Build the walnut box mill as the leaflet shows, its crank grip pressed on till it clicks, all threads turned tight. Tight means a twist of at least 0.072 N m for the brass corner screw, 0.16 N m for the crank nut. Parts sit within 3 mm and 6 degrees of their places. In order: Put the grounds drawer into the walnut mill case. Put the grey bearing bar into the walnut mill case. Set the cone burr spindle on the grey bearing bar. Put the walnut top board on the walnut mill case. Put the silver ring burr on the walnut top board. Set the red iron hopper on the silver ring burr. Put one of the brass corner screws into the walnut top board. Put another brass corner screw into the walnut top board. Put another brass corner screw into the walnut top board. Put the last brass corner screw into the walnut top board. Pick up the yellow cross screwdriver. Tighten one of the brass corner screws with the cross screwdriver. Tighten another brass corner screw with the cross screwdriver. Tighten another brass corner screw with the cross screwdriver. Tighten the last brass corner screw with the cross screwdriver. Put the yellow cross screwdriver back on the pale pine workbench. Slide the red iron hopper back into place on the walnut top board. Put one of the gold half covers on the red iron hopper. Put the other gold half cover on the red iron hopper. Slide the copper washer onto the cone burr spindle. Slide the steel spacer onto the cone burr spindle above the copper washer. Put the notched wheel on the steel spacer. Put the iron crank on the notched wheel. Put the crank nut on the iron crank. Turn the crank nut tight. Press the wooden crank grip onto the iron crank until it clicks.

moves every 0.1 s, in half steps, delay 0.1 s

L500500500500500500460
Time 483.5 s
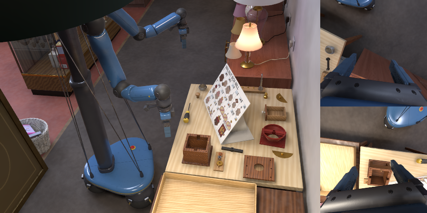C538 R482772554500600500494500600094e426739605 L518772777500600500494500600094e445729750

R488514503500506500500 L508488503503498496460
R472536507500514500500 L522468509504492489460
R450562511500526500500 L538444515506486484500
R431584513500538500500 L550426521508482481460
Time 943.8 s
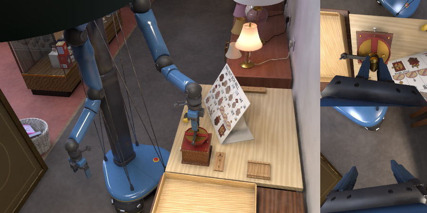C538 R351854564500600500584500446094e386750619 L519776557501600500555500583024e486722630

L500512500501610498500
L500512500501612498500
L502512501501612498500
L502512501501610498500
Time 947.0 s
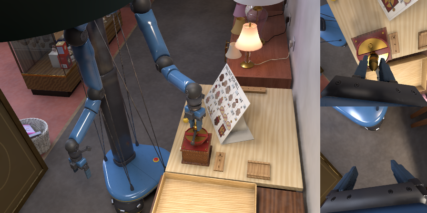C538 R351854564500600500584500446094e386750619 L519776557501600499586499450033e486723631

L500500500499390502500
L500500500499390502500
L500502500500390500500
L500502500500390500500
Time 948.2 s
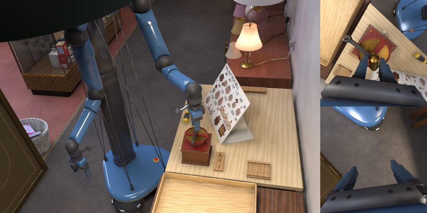C538 R351854564500600500584500446094e386750619 L519776557501600500460500592033e486723630

L500500500500390500500
L500500500498390499500
L500500500498392499500
L499502502500402500500
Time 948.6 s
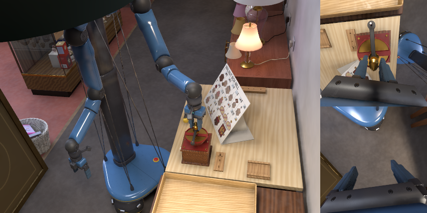C538 R351854564500600500584500446094e386750619 L519776557501600500405501533033e486723630

L499502502499418502466
L500500500498452499500
hold
L500502500500498500500
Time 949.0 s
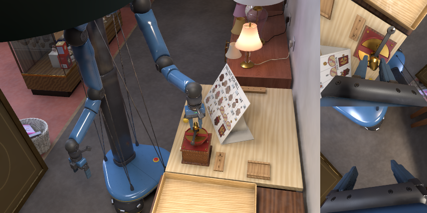C538 R351854564500600500584500446094e386750619 L519776557501600500400501494025e486723631

hold
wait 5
L498502499
hold
L498504499
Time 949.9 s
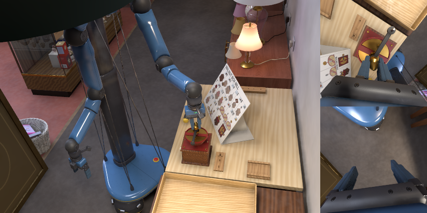C538 R351854564500600500584500446094e386750619 L519776557501600500400501494024e486723630

hold
hold
L498508499500536500500
L500514500502572501500
L500514500502592501500
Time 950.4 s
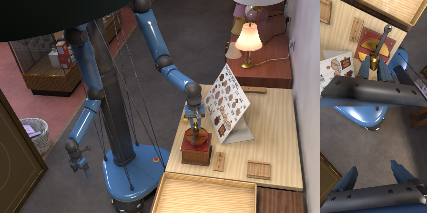C538 R351854564500600500584500446094e386750619 L519776557501600500402501520024e486722630

L500514500502604501500
L500514500502610501500
L500514500502612501500
L500514500502612501500
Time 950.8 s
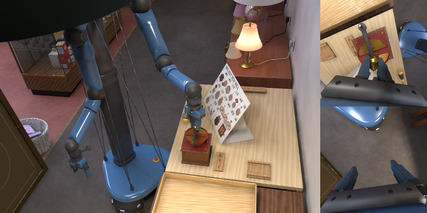C538 R351854564500600500584500446094e386750619 L519776557501600500447501585024e486722630

L500514500500612500500
L500514500500610500500
L500514500502610501500
L500514500502610501500
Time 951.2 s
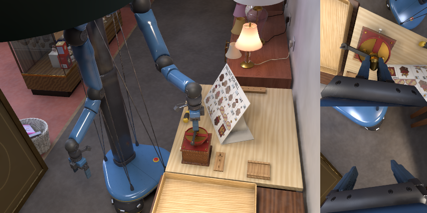C538 R351854564500600500584500446094e386750619 L519776557501600500527500596024e486722630

L500514500500612500500
L500514500500612500500
L500514500502612501500
L500514500502612501500
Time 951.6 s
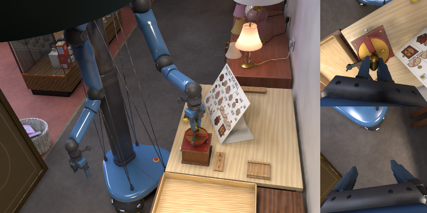C538 R351854564500600500584500446094e386750619 L519776557501600500590499545024e486722630

L500514500502610501500
L500514500500610500500
L500514500500612500500
L500514500502610499500
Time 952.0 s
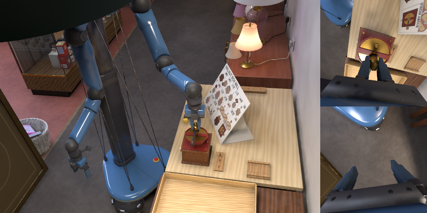C538 R351854564500600500584500446094e386750619 L519776557500600499593499464024e486723630

L500514500502610499500
L500514500501612498500
L500514500500612500500
L500514500502610501500
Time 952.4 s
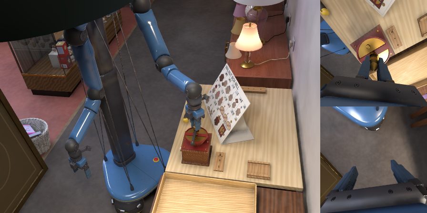C538 R351854564500600500584500446094e386750619 L519776557501600500536499407024e486722630

L500514500500610500500
L500514500500612500500
L500514500501610498500
L500508500501600498500
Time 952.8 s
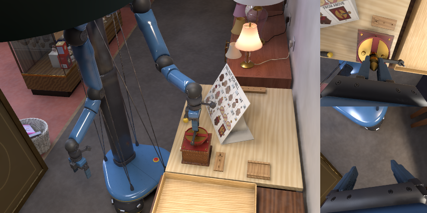C538 R351854564500600500584500446094e386750619 L519776557501600500455500411024e486722630

L500504500500584500510
L500504500502550501500
hold
hold
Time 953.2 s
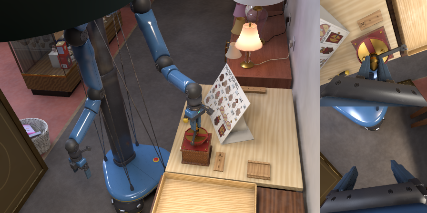C538 R351854564500600500584500446094e386750619 L519777557501600500424501435030e486723630

L500502500
hold
L500500500498494499500
L500500500498466499500
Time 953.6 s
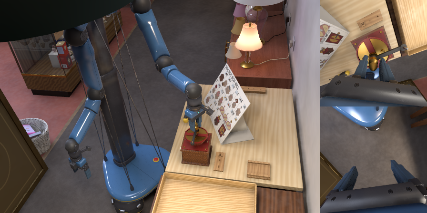C538 R351854564500600500584500446094e386750619 L519777557501600500425501434034e486723630

L500502500500434500500
L500502500500410500500
L500500500500396500500
L500500500498390501500
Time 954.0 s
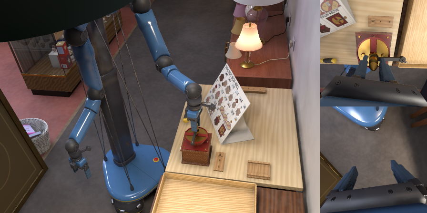C538 R351854564500600500584500446094e386750619 L519777557501600500479500402034e486723630

L500502500498390501500
L499502502500390500500
L500500500500392500500
L500500500500392500500
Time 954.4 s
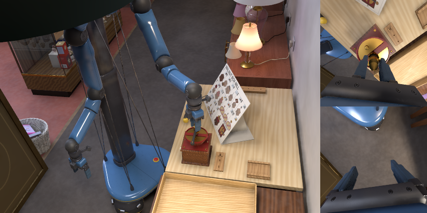C538 R351854564500600500584500446094e386750619 L519776557501600500559499419034e486723630

L500502500500392500500
L500502500500390500500
L500502500498390499500
L500500500498390499500
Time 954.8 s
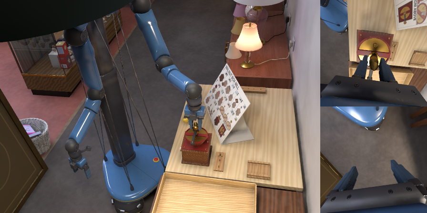C538 R351854564500600500584500446094e386750619 L519777557501600500599499489034e486723630

L499500502498392501500
L499502502499392502500
L499502502500390500500
L500500500500390500500
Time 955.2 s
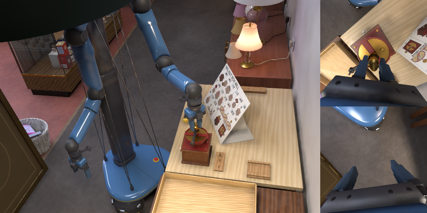C538 R351854564500600500584500446094e386750619 L519777557501600500575499566034e486723630

L498502499498390499500
L500502500498390499500
L500502500499392502500
L500500500499392502500
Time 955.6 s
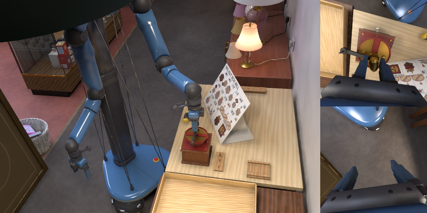C538 R351854564500600500584500446094e386750619 L519777557501600500502500600034e486723630

L500500500498390499500
L500502500498390499500
L500502500500390500500
L500500500500390500500
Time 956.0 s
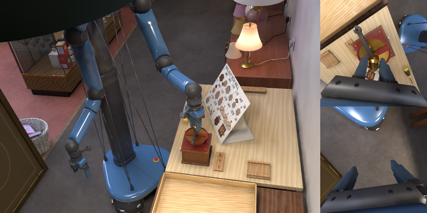C538 R351854564500600500584500446094e386750619 L519777557501600500427501568034e486723630

L500500500498394499500
L499502502498404499500
L499502502500418500466
L500500500500450500500
